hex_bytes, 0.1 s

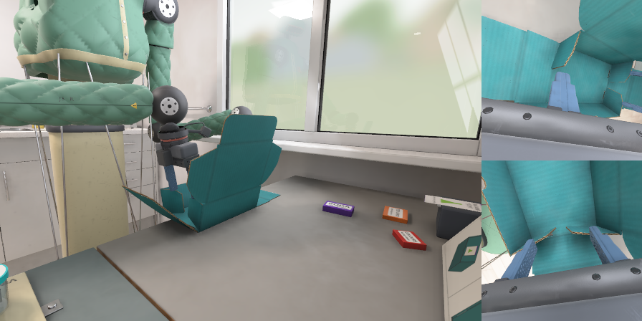R -141 176 571, 12 98 13, 76 -1 -65, 81. L 17 158 770, 7 80 -59, -58 -45 -68, 0. Base. Camera 1004, 0 17 99, 100 -2 0

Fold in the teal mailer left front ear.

8008008008008008003E975D71E7DB7F979B7FFFF9800800800
